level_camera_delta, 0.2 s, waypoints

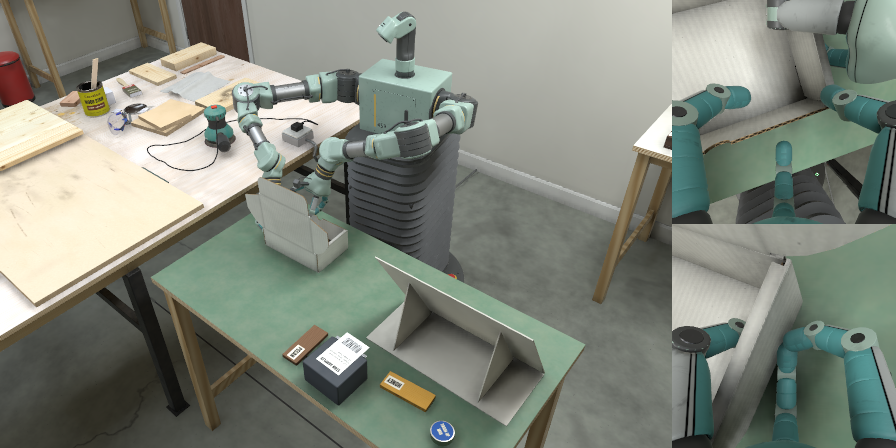R -259 1220 1510, 0 78 -63, -65 47 59, 7, tips 0 -21 135, 10 2 133, -1 4 132. L -154 1166 1552, -44 89 -10, -82 -36 44, 69, tips 0 44 144, 36 -21 144, -36 -21 144. Base. Camera 1236, -3 62 79, 100 4 0

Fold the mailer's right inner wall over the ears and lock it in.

R501500500500499499493t500510493i489496494m503495499 L506526496497498489485t500473495i500500500m500500500 B500500500
